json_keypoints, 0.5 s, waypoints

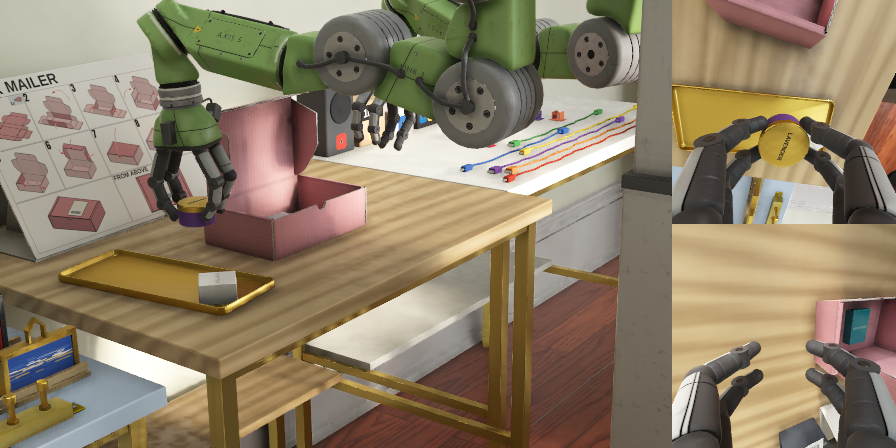R 571 -240 899, 0 34 -94, 2 94 34, 49, tips 18 -33 146, 18 32 147, -18 33 146, -18 -33 146. L 531 245 895, -7 -4 -100, -97 -24 8, 34, tips 19 24 146, 18 -26 146, -18 -28 147, -18 26 146. Base. Camera -559 1241 1316, 61 -73 -29, -77 -63 -3
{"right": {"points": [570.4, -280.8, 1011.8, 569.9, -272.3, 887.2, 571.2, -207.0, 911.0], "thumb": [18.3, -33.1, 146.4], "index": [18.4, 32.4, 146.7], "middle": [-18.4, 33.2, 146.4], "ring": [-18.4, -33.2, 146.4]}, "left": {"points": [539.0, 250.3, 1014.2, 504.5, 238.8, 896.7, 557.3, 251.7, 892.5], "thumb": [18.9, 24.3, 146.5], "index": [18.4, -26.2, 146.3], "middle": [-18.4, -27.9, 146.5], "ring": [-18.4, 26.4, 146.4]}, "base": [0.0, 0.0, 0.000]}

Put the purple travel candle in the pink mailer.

{"right": {"points": [569.8, -281.7, 1011.6, 569.3, -273.5, 886.8, 570.5, -207.5, 911.0], "thumb": [18.3, -33.5, 146.7], "index": [18.4, 32.7, 146.2], "middle": [-18.4, 33.8, 146.5], "ring": [-18.4, -33.8, 146.5]}, "left": {"points": [534.1, 242.2, 1016.2, 512.2, 245.8, 896.6, 549.7, 232.5, 895.9], "thumb": [18.7, 18.1, 145.0], "index": [18.4, -16.6, 144.0], "middle": [-18.4, -16.6, 144.0], "ring": [-18.4, 16.1, 144.1]}, "base": [-0.1, 0.0, 0.000]}
